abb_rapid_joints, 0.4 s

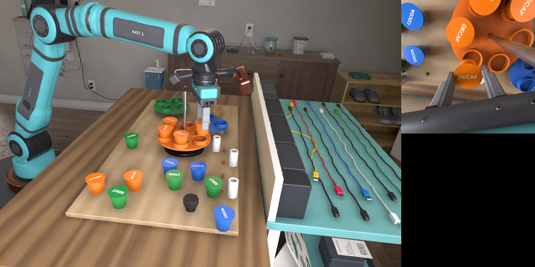R joints 24 24 71 0 84 -39, 828 -338 127, 0 0 -100, -26 97 0, 46. Camera 820 -1137 492, 0 89 -45, 100 2 4
MoveAbsJ [23.8,24.1,71.5,0.0,84.0,-39.0], vmax, fine, tool0;
g_MoveTo 46.3;

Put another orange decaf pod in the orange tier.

MoveAbsJ [23.4,23.3,74.0,0.0,82.5,-38.4], vmax, fine, tool0;
g_MoveTo 43.8;
